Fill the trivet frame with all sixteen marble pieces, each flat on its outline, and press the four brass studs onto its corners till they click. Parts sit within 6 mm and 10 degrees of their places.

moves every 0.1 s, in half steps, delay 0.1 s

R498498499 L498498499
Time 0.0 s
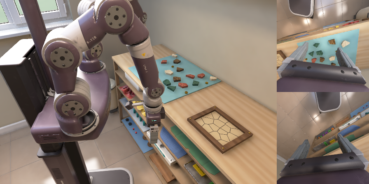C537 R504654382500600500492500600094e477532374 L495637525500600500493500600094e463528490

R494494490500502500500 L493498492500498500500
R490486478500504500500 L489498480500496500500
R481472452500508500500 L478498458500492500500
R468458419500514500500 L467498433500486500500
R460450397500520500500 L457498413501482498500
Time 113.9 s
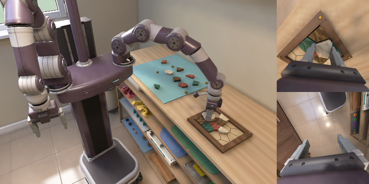C537 R403649381500600500592500539094e398530415 L584687435500600500537500593049e536585460

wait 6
L497498501
L496504500
L496508500
L498508499
L500508500
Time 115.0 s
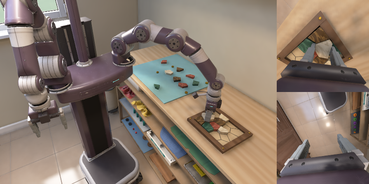C537 R403649381500600500592500539094e398530415 L584690435500600500537500593049e536586459

L499508502
L496506502
L497504501
Re502500497 L497502501e497512501
hold
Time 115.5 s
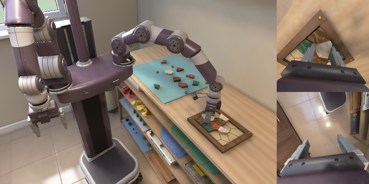C537 R403649381500600500592500539094e398530415 L584692435500600500537500593049e536588459

hold
hold
L499498502500500500515
L499498502500500500505
hold
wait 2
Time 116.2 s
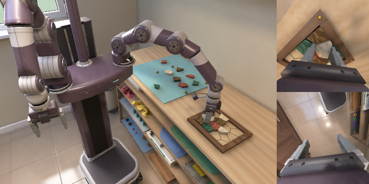C537 R403649381500600500592500539094e398530415 L584692435500600500537500593055e536589460

hold
L497492501
L497480501
L495466509
L494456522500498500500
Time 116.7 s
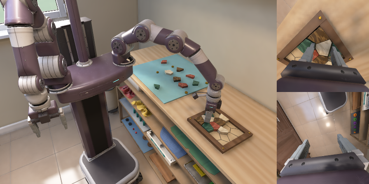C537 R403649381500600500592500539094e398530415 L584688436500600500537500593054e536585460

L488454549500496500500
L480462583500494500500
L474476610502494501500
L470488621502492501500
L469496627502492501500
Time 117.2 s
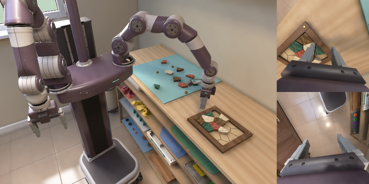C537 R403649381500600500592500539094e398530415 L579680458500600500532500595054e533571473

L471500628502492501500
L470500626502492501500
L469500627502492501500
L469498627502492501500
L470498630502492501500
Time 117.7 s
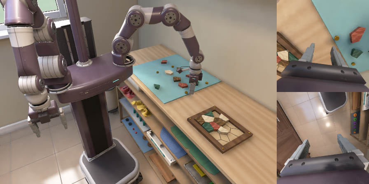C537 R403649381500600500592500539094e398530415 L571680492500600499525501597054e530565493

L471500628502492501500
L469500627502492501500
L471498628502492501500
L470498626502492501500
L469498627503492499500
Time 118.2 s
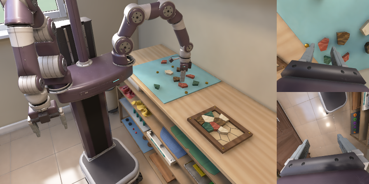C537 R403649381500600500592500539094e398530415 L562680529500600499517501599054e526564513

L471498628504490500500
L471498628503490502500
L469500627502492501500
L469498627503492499500
L471498628503492499500
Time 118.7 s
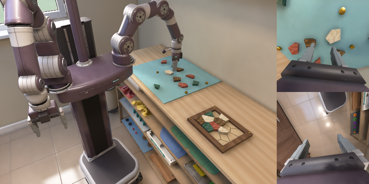C537 R403649381500600500592500539094e398530415 L554680560500600499509501600054e520568532

L471498628502492501500
L470498626503492502500
L470504626504492500500
L471512624503492499500
L473518611502492501500
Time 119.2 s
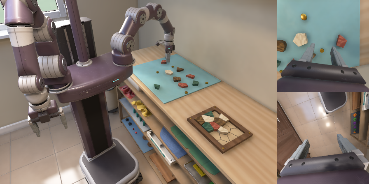C537 R403649382501600500592500539094e398530415 L546681593500600499502501600054e514580550

L479524589502494501500
L485524558503496499500
L493518528
L498510508
L500504500
